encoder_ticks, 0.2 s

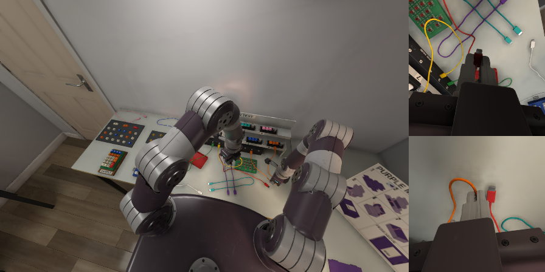R joints 19 68 3 107 -25 1 122, 392 -305 43, 0 -1 -100, -90 44 0, 2. L joints -33 34 20 100 5 26 -101, 384 -31 204, -2 -3 -100, -76 64 -1, 11. Torso joints 838. Base. Camera 15 14 905, 57 13 -81, 22 -98 0
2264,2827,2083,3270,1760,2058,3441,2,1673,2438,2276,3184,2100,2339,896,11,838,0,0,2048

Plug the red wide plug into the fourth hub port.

2283,2911,1945,3294,2005,2083,3126,0,1673,2439,2276,3183,2099,2340,896,0,838,0,0,2048
